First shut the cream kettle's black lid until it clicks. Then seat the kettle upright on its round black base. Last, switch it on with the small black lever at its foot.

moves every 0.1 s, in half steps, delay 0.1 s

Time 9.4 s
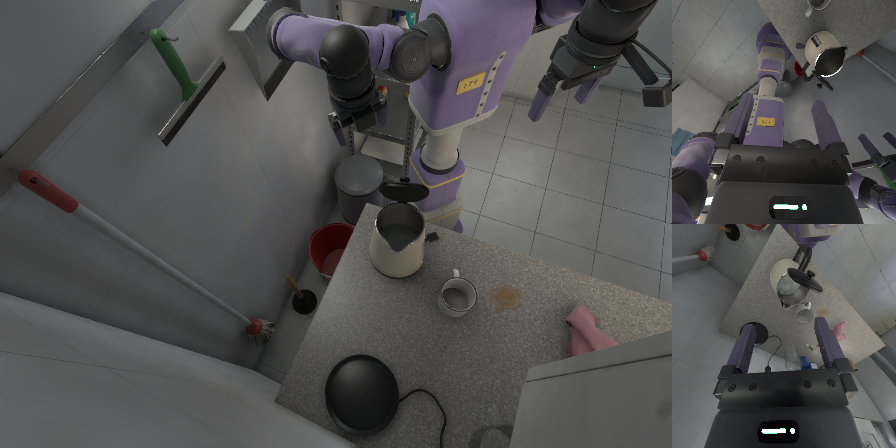C562 R496628360509598515591486540068e466603397 L569608350500600500407500464068e591588395

R571584513514464477500e499596437
R586572513518464475500e518586430
R595558514521466478500e534572425 Le495504499
R599546519523464484500e547552420
R597534528520460490500e560532421
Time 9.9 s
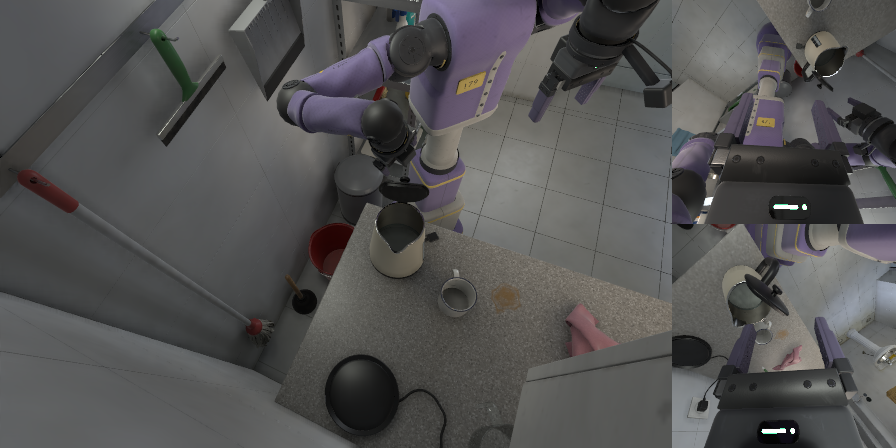C562 R516651363521591535567461563068e468628380 L569608350500600500407500464068e591588395

R590528536516458500500e567518426
R580524543511458507500e575504431
R567522544507458515500e577488439
R549520542501460521500e583474447
R533518538495464526500e579462456
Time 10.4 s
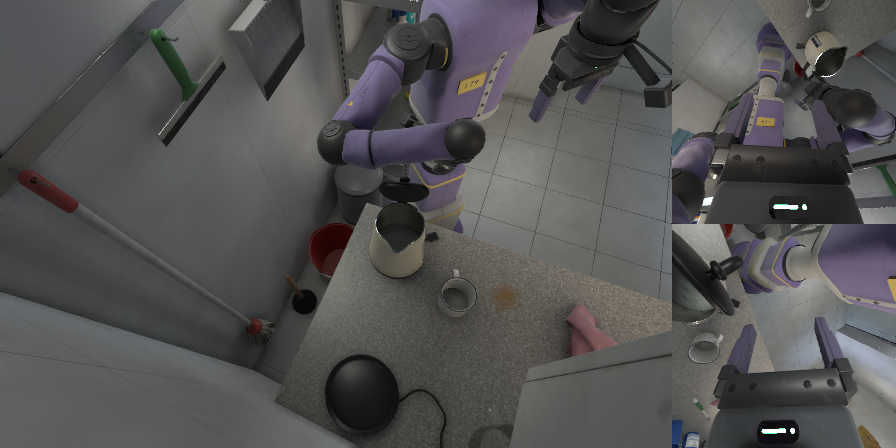C562 R538659371502585552542452577068e488631360 L569608350500600500407500464068e591588395

R517520532491468531500e580454470
R505518523487472532500e575450480
R494516513483476534500e568452489
R485514507480480533500e561454496
R481510500479486531500e553452503
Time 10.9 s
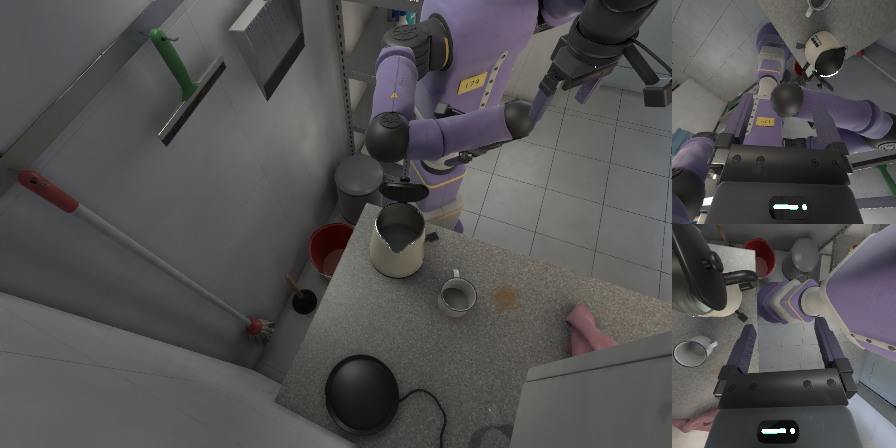C562 R543665379458583537524471593068e509619352 L569608350500600500407500464068e590588395

R480506494480490529500e546456507
R480502491482492525500e538464509
R482498490484494519500e530470510
R486498492486496516500e524478509
R491498496490496511500e518486506
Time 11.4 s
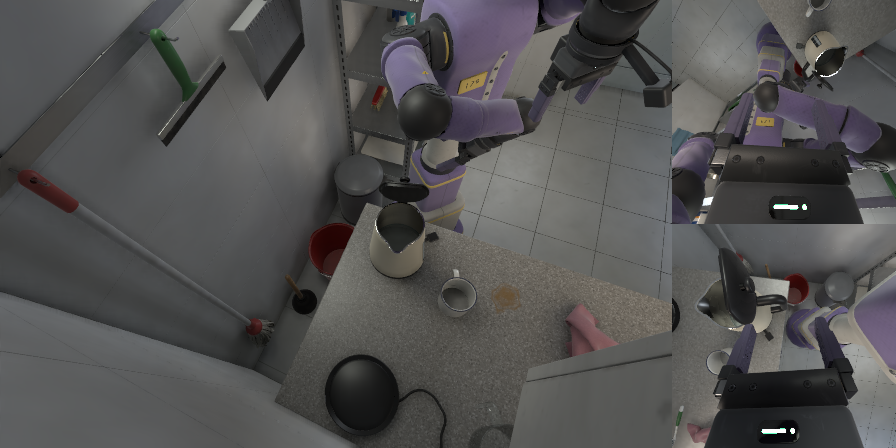C562 R538667377435574517519494598068e521607354 L569608350500600500407500464068e590588395

R495496499494498506500e509492504
hold
hold
hold
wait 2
R502498508
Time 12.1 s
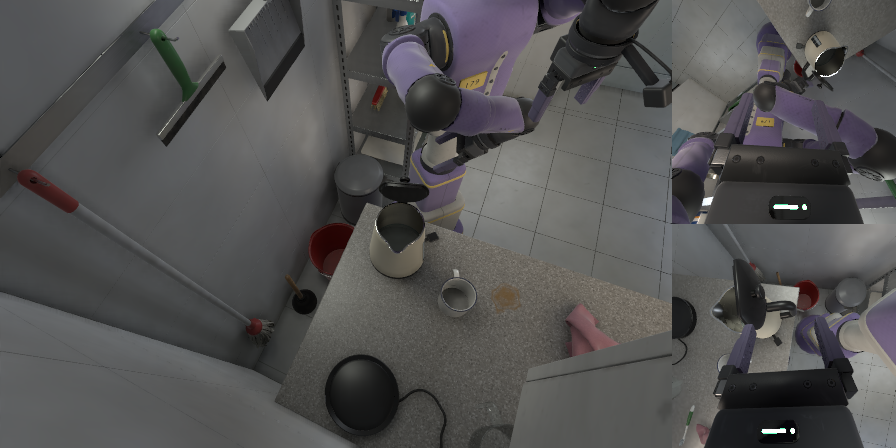C562 R536667375431571512518500598068e523605355 L569608350500600500407500464068e591588395

hold
hold
hold
R487516501500500500460
R471536492500500500460
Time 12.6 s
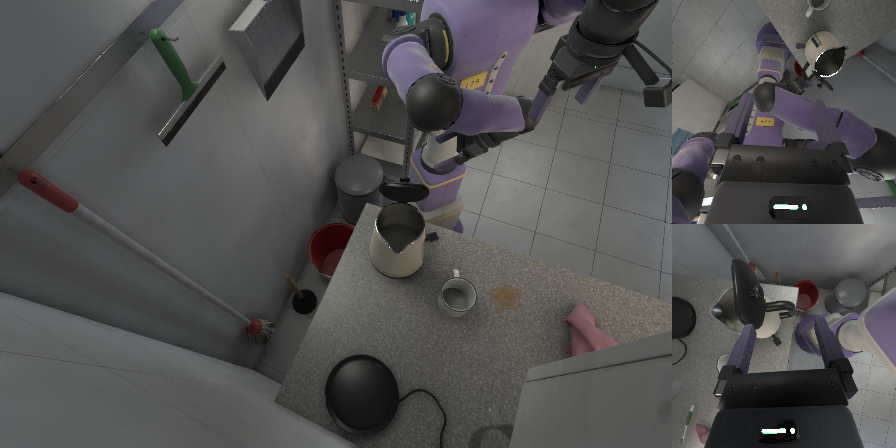C562 R536667376431571512518500598068e524605355 L569608350500600500407500464068e591588395

R464548475500500500460
R463552459500500500460
R474544446500500500462
R484534435
R489530432
